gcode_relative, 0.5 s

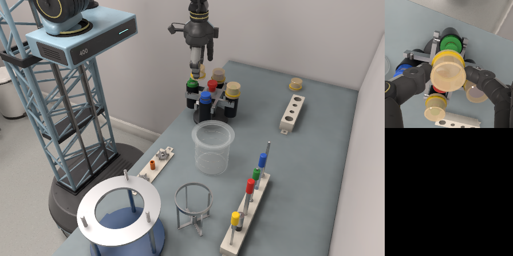R 503 155 213, -1 1 -100, -34 94 1, 41, tips 0 -34 175, 30 103 173, 0 30 177, -30 95 176. Base. Camera 977 -676 746, -39 65 -65, 86 51 0

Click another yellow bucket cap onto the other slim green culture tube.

G91 G1 X-19.6 Y-3.4 Z-25.2 A-0.3 B0.4 C0.0 S26.2
M100 (thumb) 0.0 1.0 -1.0
M100 (middle) 0.0 -1.0 -1.0
